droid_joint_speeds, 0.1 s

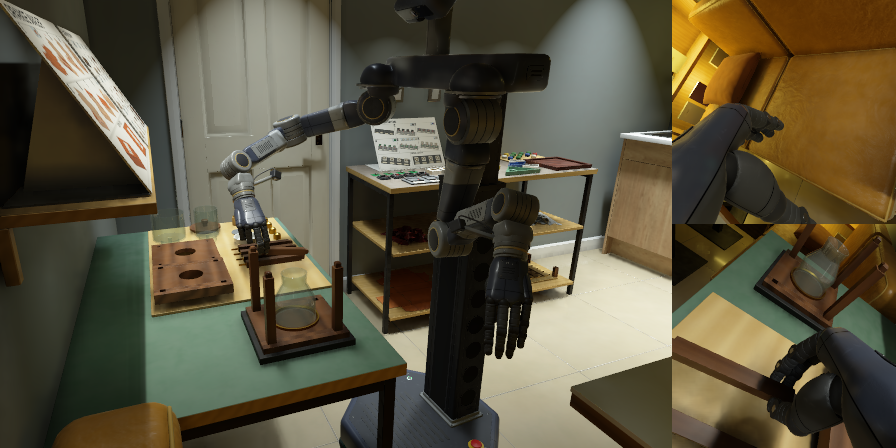R joints 42 72 -98 75 111 -61 -61, 482 -114 82, -10 1 -100, 7 100 0, 13, tips 15 32 124, 24 60 125, 7 60 125, -10 41 57, -22 41 52. L joints 84 -6 -8 123 17 -84 -27, 223 481 86, 0 0 -100, -70 -72 0, 96, tips 15 12 123, 21 -106 124, 4 -106 125, -13 -107 122, -28 -104 102. Torso joints 614. Base. Camera 810 1046 547, -41 -86 -32, -90 43 0

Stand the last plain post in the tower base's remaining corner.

[0.20, 0.14, -0.09, 0.83, -0.59, 0.63, 0.50, 1.00, 0.000, 0.000, 0.000, 0.000, 0.000, 0.000, 0.000, 0.000, 0.000, 0.000, 0.000, 0.000, 0.000, 0.000, 0.000, 0.00, 0.00, 0.00, 0.00, 0.00, 0.00, 0.00, 0.00, 0.000, 0.000, 0.000, 0.000, 0.000, 0.000, 0.000, 0.000, 0.000, 0.000, 0.000, 0.000, 0.000, 0.000, 0.000, 0.000, 0.000, 0.000, 0.00]
